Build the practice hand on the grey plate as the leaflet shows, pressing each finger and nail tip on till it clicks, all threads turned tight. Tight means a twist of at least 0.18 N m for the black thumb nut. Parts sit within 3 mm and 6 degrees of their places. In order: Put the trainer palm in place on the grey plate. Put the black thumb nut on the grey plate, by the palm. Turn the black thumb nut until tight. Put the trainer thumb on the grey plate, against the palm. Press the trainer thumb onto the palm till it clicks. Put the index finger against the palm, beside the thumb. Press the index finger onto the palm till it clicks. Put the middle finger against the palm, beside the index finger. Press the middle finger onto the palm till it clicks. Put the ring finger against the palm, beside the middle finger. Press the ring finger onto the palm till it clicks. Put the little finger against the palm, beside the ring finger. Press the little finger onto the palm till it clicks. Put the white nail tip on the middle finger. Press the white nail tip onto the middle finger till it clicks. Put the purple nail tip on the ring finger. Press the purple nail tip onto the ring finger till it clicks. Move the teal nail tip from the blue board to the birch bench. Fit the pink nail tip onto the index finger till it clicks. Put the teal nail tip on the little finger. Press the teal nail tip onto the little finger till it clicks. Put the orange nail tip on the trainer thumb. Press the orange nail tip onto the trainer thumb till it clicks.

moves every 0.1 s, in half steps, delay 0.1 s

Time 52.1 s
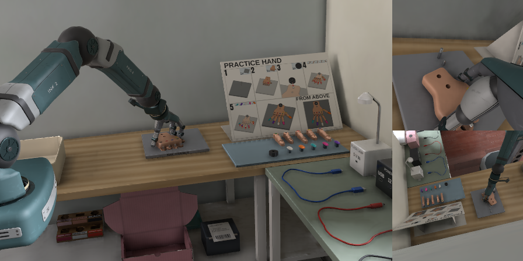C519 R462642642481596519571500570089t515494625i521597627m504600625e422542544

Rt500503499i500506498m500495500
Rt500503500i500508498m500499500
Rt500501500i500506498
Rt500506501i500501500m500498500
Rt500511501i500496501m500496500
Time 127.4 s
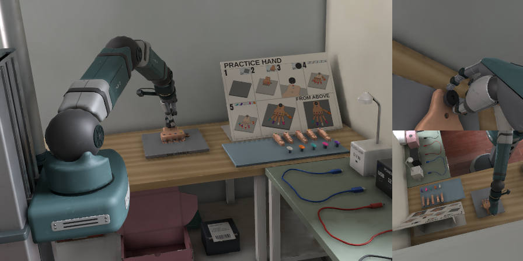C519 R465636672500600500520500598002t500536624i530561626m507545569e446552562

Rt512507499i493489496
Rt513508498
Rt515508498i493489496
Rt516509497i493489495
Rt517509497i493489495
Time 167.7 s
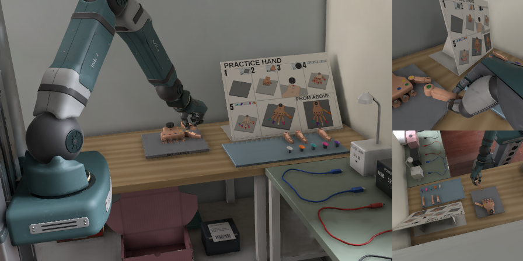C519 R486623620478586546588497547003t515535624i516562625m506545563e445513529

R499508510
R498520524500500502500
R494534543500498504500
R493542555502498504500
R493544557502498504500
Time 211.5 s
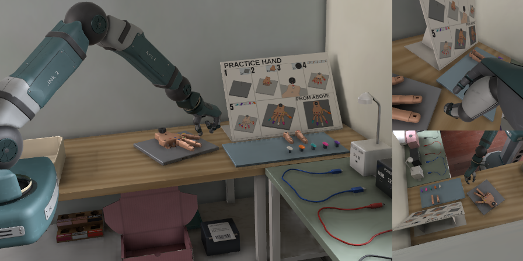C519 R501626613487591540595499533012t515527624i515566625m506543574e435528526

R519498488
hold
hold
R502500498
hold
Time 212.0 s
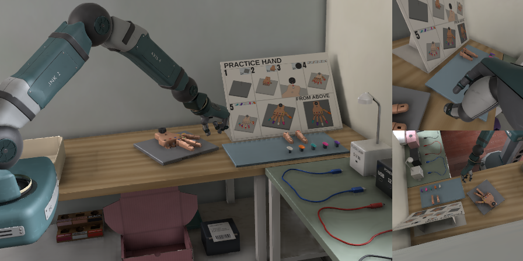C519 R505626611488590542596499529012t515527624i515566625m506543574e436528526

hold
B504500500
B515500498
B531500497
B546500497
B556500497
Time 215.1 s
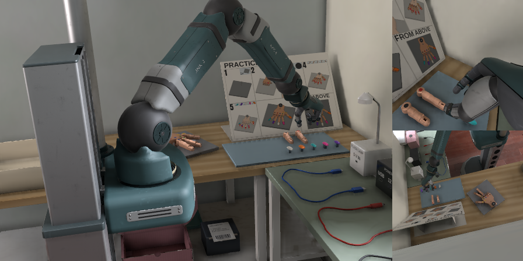C519 R580629625489587548597499525013t515527624i515566625m506543574e513531540

R490540525521512506500
R493528517516508503500
R497514506
R498504502504502502500
hold
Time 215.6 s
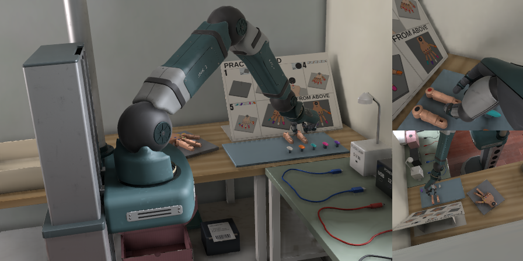C519 R579637630490580560599500517013t515527624i515566625m506543574e514536544

R498498500500500500500
R500500500
R506506505
R513514511
R515522511502502500500
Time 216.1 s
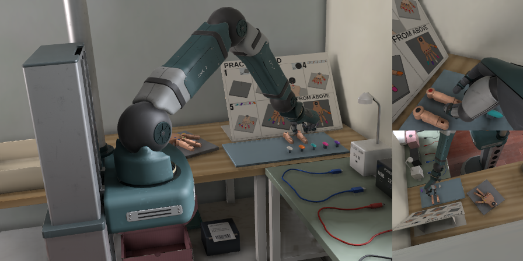C519 R580638632490580560599500517013t515527624i515566625m506543574e515538544

R513524509
R508524505
R504522502
R500518498
R500510498
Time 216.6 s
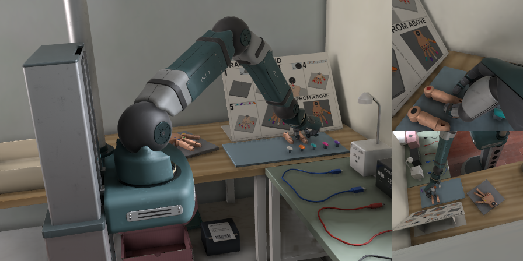C519 R581644633490579561599500516013t515527624i515566625m506543574e517543546

R500504500
R500502500
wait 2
Rt500504500i500496500
hold
Rt500504500
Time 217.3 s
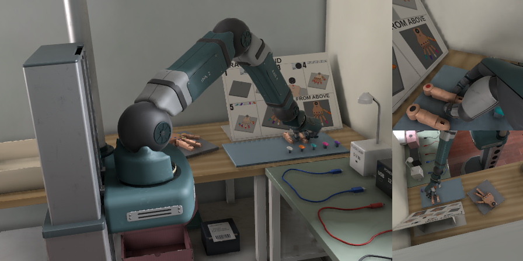C519 R581644633490579561599500516010t515529624i515564625m506543574e517543546

Rt500504500i500496500
Ri500496500
Rt500501500i500496500
Rt500503499i500497499
Rt500508497i501492497m500500497
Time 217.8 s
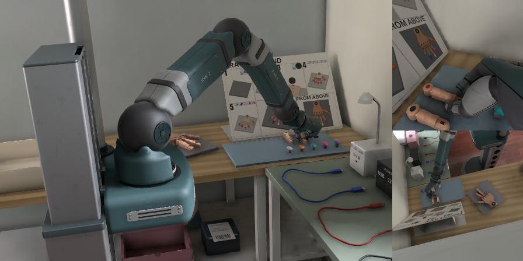C519 R581644633490579561599500516005t515532624i515561626m506543574e517543546

Rt501513496i502489496
Rm500500497
Ri502489496m500500497
Rm500500497
Rm500500497
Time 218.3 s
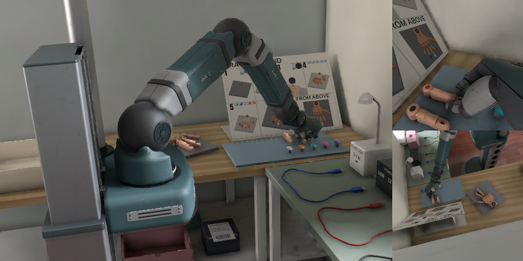C519 R581644633490579561599500516004t515533624i516559625m507544570e517543546

hold
Rm500500497
R500490500
R500470500
R496444498m500500497
R486422497498498500500
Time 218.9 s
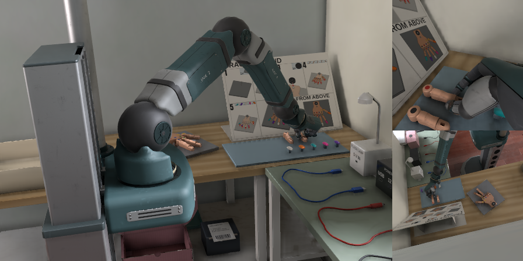C519 R581640633490579561599500516004t515533624i516559625m507544566e515539545

R457422496496492498500
R419440493492484497500m500501499
R397460493492482497500
R399470495492482497500
R417478495494484499500
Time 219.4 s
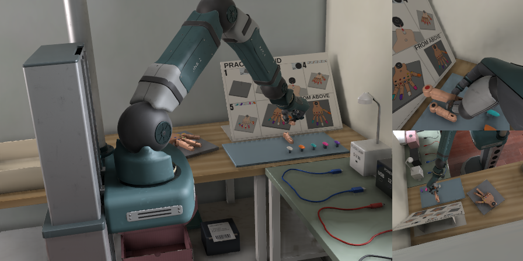C519 R565625631486582556597498526004t515533624i516559625m507545563e505524540

R440486497496490500500
R462492501498494500500
R482496502498496500500
hold
hold
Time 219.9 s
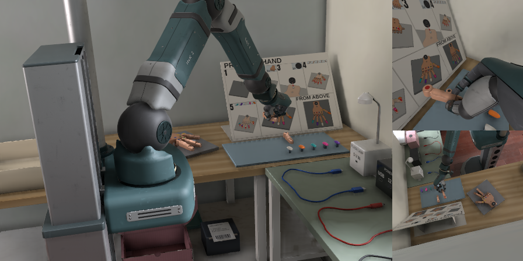C519 R555622630483583553594498533004t515533624i516559625m507545563e500520538

hold
hold
hold
R500500502t502512497
hold
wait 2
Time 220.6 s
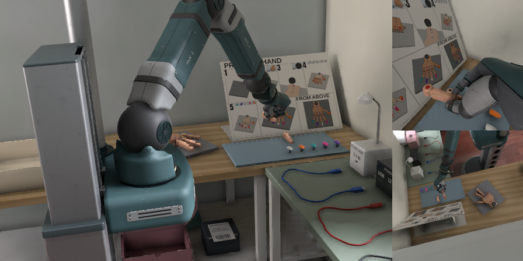C519 R554623630483583552594499533004t515533624i516560625m507545563e500520538

B496500501
B485500501
B470500502
B455500502
R496498498 B445500503
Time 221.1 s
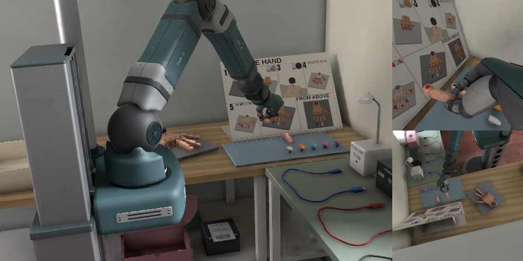C519 R543623629483583552594499533004t515533624i516560625m507545563e490520537

B440500503
B441500503
B448500503
B460500502
B475500501
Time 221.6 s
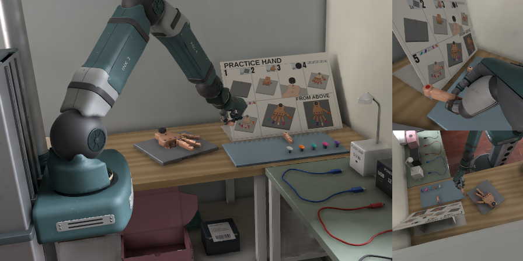C519 R514622625482583552594498534004t515533624i516560625m507545563e463520532

B488500500
B487500500
B474500499
B457500498
B446500497
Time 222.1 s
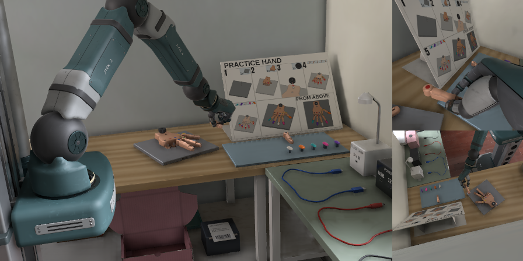C519 R503623623482583552594499534004t515533624i516560625m507545563e451520530

R500498498 B441500497
B442500497
B447500497
B458500497
B473500498
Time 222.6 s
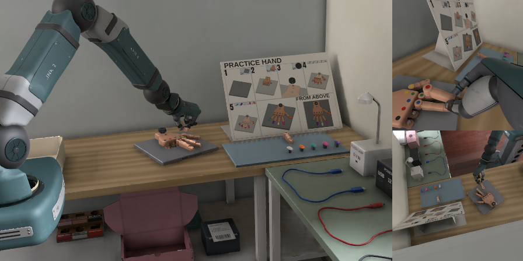C519 R477622616483583552594498533004t515533624i516560625m507545563e424520524

hold
hold
hold
hold
hold
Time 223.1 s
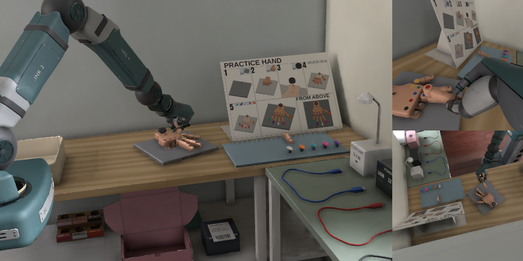C519 R475623616483583552594499533004t515533624i516560625m507545563e422520524

hold
R499514506
R497528512
R498546522502500502500
R498554526502500502500
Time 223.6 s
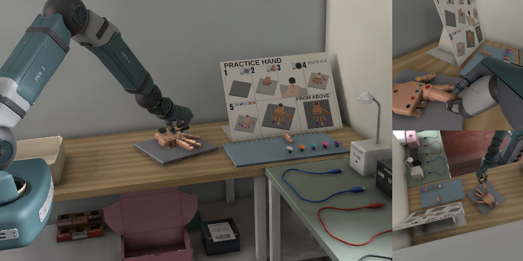C519 R475628618482583553594499533004t515533624i516560625m507545563e423523527

R498548522
R497532514
R499516506502500500500
hold
hold
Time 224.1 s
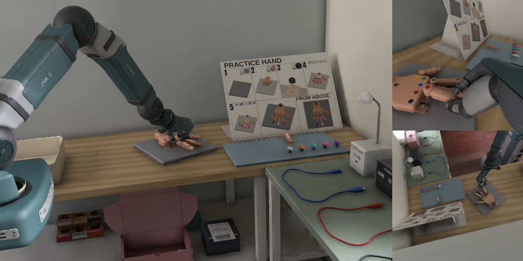C519 R474635622481582553594499534004t516533624i516560625m507545563e425529531

hold
hold
hold
R500498498
R502498498
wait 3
R498506504498498500500
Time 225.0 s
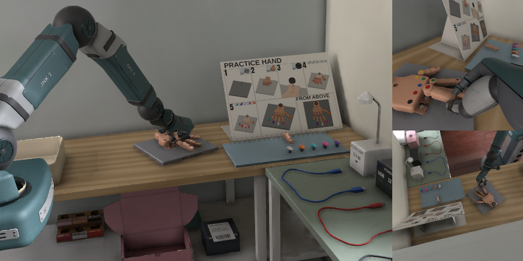C519 R475635622482582553594499534004t516533624i516560625m507545563e425529531

R497512506
R497516506498498500500
R496514504
R498510502
R500508502
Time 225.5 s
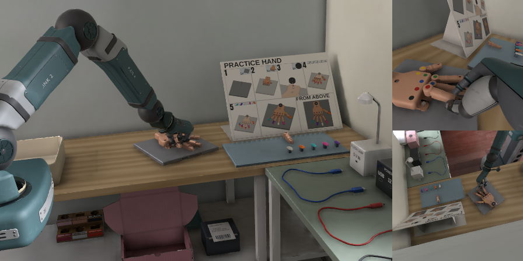C519 R474638623481583552594500535004t516533624i516560625m507545563e425531533

R500508500t502512496i501490497
R500508500
R500508500
R500506500
R500506500
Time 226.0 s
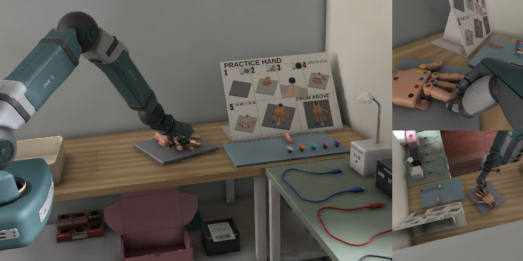C519 R474640623481583552594500535004t516534624i515561625m507545563e426533534

R500506498
R500506498
R500506498
R500504500
hold
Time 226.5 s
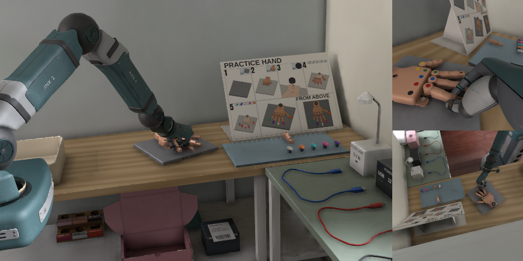C519 R474642623481583552594500535004t516534624i515561625m507545563e426534534

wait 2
Rt501505498i501494498
Rt499500500i500499500
Rt500498500i500502500
Rt500498500i500503500
hold
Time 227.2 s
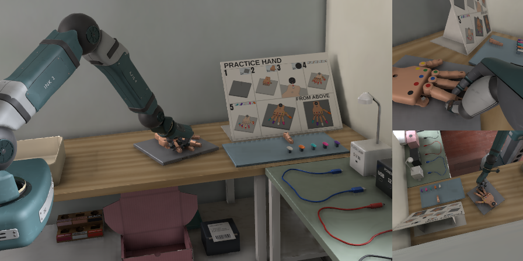C519 R474642623481583552594500535007t515532624i515562625m507545563e426534534

hold
R500496500t500499500m500499504
R500490500t500498500i500501500
R500484500m500499508
R500478498
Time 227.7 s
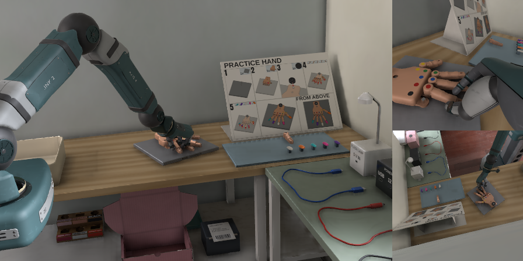C519 R474641623481583552594500535009t515530624i516564625m507544566e426533534

R500476500
R500480500m499500502
R500486500t500500501m499500502
R500492500m500500502
Rm500500502
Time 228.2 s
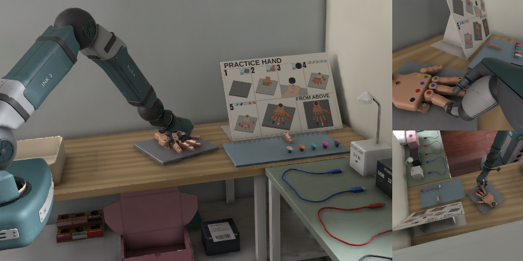C519 R474636623481583552594500535010t515529624i516565625m506543573e425530532

hold
hold
R499500506t500506500i500496500
R495500514500500502500
R492500525t500506500i500495500
R490498529502498502500t500506500i500495500
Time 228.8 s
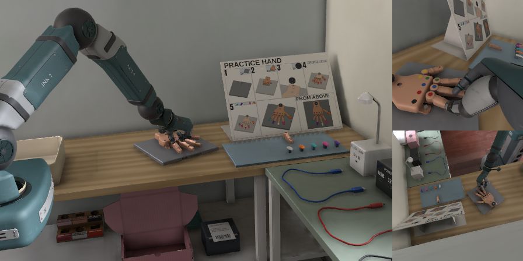C519 R473636625480583552594501535003t515534625i516562625m506543574e425531533

R490498529502498502500t500506500i501495500
R490500529t500506500i501495500
R490500527502498502500t500505499i501495500
R492498523502500502500i500495500
R493498517i500498499
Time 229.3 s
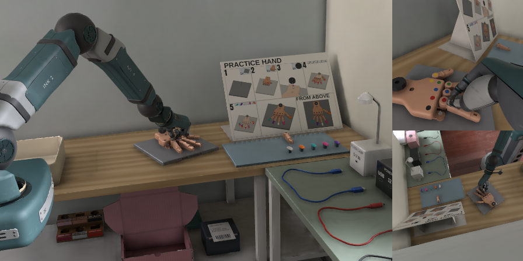C519 R471636632478582553593502537000t516542625i517555626m506543574e424534536

R495500512500500502500t500508498i501492497m500500499
Rt500510497i501492497m500500497
Rt500505499i500496499
Ri501496499m500500497
Rm500500497
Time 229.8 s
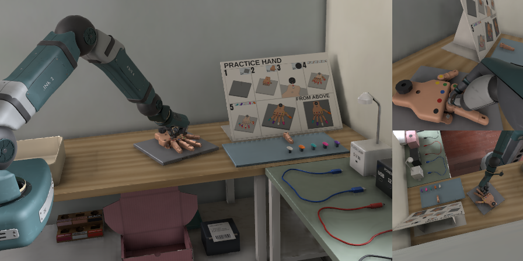C519 R470636634477581553593503537000t515543625i516554626m506543571e423535537

hold
R500504500m500501498
R500508500
R500510500i500496498
R500510500
R500510500i501497499
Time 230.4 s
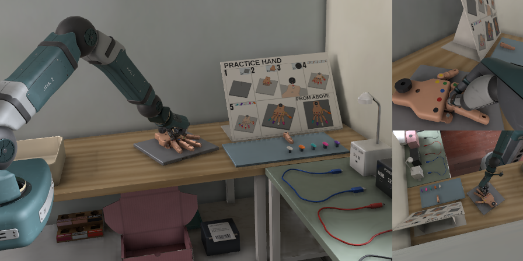C519 R470637634477581553593502537000t515543625i516554626m506544568e424536537

R500512498t500506497i501494498
R500516500t501513494i503487495
R502518500t501517492i503482492m500500498
R500522500t500512495i502487495m500500497
R500524500t499509497i500490497
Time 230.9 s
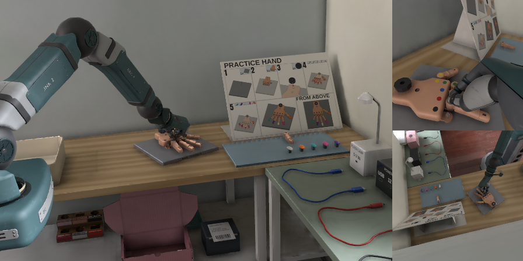C519 R470638634477581554593502536000t518544624i518553625m506544567e424536538

R500528500t499510496i500489496m500500499
R502528502t499512496i501488495
R500526500t500514495i502487494
R500522500i502486494
R500516502t499515494i501485493m500500499
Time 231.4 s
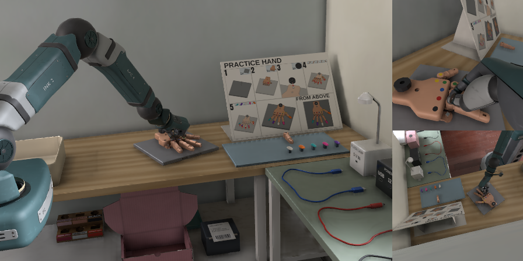C519 R470638634477581554593502536000t518544624i518553625m506544565e424537538

R500510502t499516494i501483493
R502506500t500517493
R502502500t501518493i503482493m500501499
R502498500i503482492m500501498
R500492500
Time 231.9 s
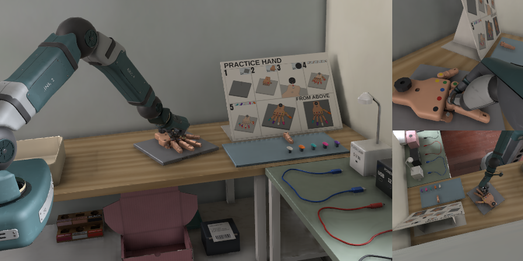C519 R470638634477581553593502537000t516544624i519553626m506545564e424536537

R500488498
R500488498
R500488500
R500488500
R500492500
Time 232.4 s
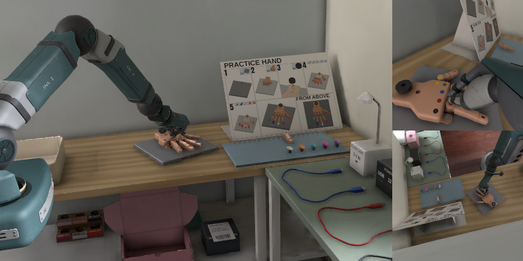C519 R470635634477581553593503537000t516545624i521553626m506545563e423534536

Rt501514494i498486493m500500499
Rt500505498i497494498m500501497
Rt499501499i497498499m501500500
R500498498i500498499m500500502
R505486488502502500500t500497499i500501499m500498503
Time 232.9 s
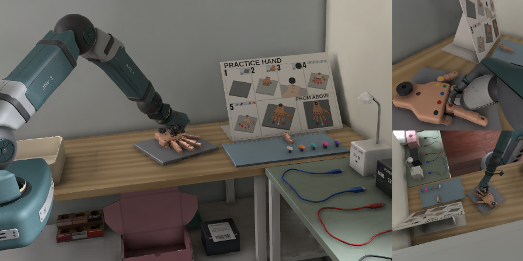C519 R470634634477581553593503536000t515543624i517554626m507545561e423534536

R514472473506506499500t500489500i500509500m500498507
R527468443512514501500t500484500i499513501m500499507
R537476418516520503500m500500506
R540484408516522503500t500492500i499507500
R539488414516522501500i499502500m500500502
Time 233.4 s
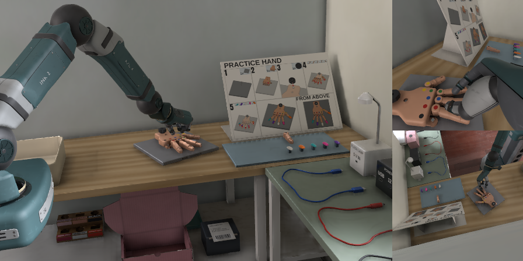C519 R476628622483576563597500526012t515528624i516567626m507544570e424525528

R532492433512516499500m500500502
R522494456508512499500m500500502
R510498477m500500502
Rm500500502
Rt500501501
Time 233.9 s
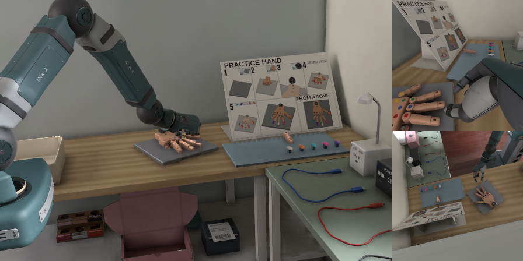C519 R482626610490571570599499516015t515526624i515568626m507544573e426522524

hold
Rt500501500 B501500500
B508500500
B522500500
B537500501
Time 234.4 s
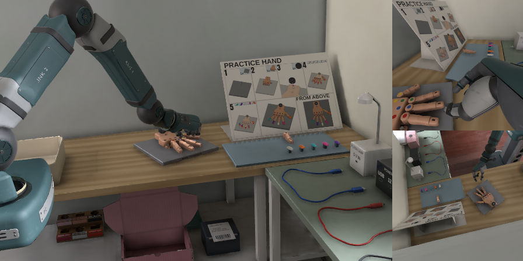C519 R484626610490571570599498516013t515527624i515568626m507544574e430522524

B550500502
B558500502
B561500502
R502500500 B559500502
B552500502
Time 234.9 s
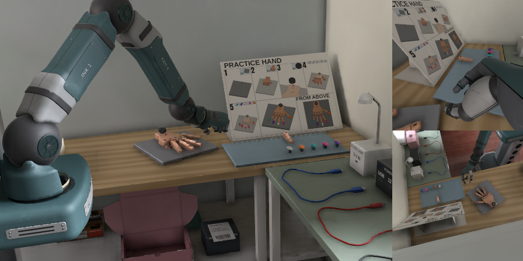C519 R510627615490571570599499516013t515527624i515568626m507544574e457522529

B541500502
B526500501
B513500500
B512500499
B523500499
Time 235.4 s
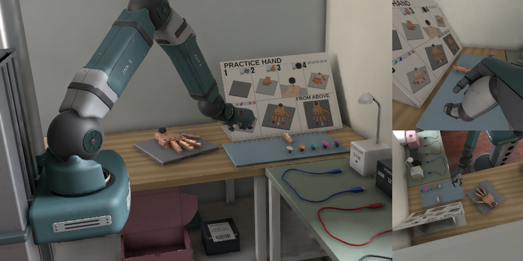C519 R525626618489571570599499516013t515527624i515568626m507544574e470522532

B539500499
B552500499
B559500499
B561500499
B558500499
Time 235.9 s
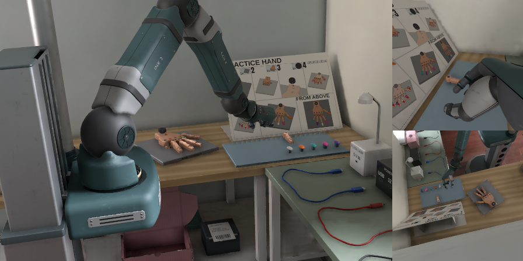C519 R548626622490571570599499516013t515527624i515568626m507544574e495522536

B551500499
B539500499
B524500499
hold
hold
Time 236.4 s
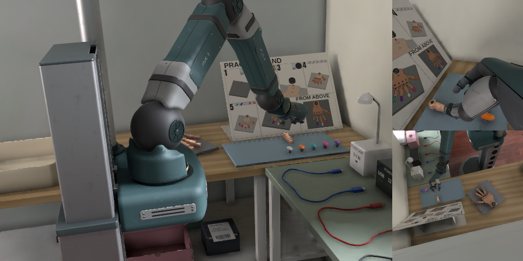C519 R569627625490571570599499516013t515527624i515568626m507544574e512522539

hold
hold
hold
hold
R499510506
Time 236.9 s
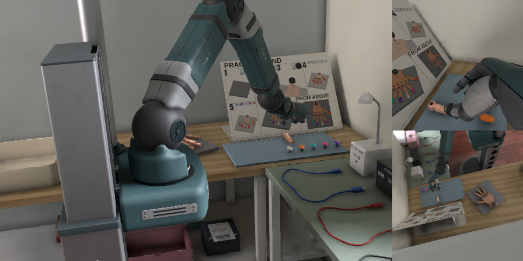C519 R568626625490571570599499516013t515527624i515568626m507544574e512522539

R499524514502500502500
R496538524502498502500
R494544527502498502500
R494538523502498502500
R495528514
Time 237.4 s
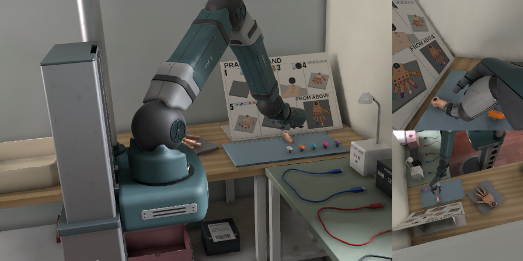C519 R567634630488570570599500517013t515527624i515568626m507544574e514529545

R497514508502500500500
hold
hold
hold
R506506503502502500500
R513512509
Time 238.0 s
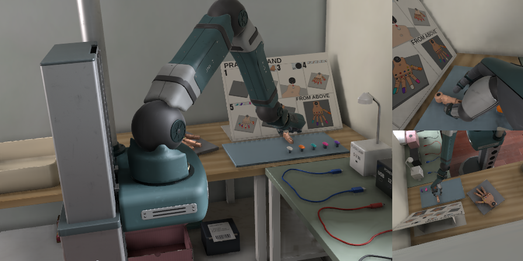C519 R567637632488569571599500517013t515527624i515568626m507544574e515532546

R515522509502502502500
R511526507
R506524503
R504520502
R502516500
